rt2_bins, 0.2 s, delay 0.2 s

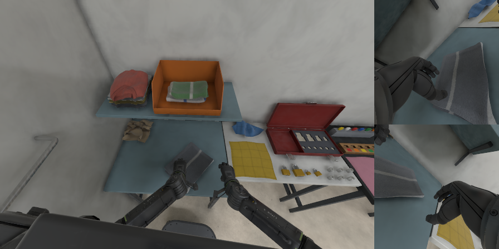R 409 -139 883, 30 4 -95, 95 12 30, 43, tips 12 11 105, 18 67 105, 3 68 106, -11 68 102, -23 70 92. L 403 64 888, 20 2 -98, -98 -4 -20, 43, tips 13 -11 104, 18 -67 105, 3 -67 106, -10 -68 102, -24 -69 92. Base. Head 7 50. Camera 128 9 1606, 63 8 -77, 12 -99 0

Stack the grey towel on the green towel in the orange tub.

0 129 134 128 126 140 121 115 128 128 128 128 128 128 128 128 128 128 128 128 128 128 128 138 131 129 127 146 119 115 128 128 128 128 128 128 128 128 128 128 128 128 128 128 128 128 128 128 128 128
